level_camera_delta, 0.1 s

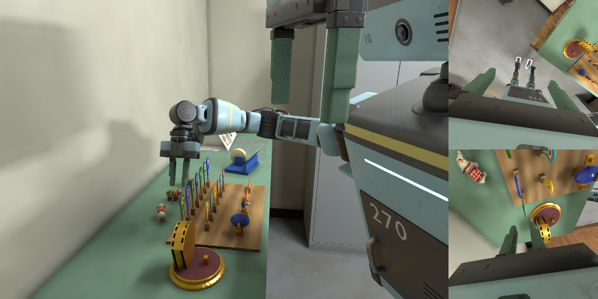R -140 345 824, -6 93 -35, 98 0 -18, 26. L 79 39 306, 0 100 0, -20 0 98, 110. Base. Camera 525, 0 28 96, 100 1 0

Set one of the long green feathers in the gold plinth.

R501505498 L500500500
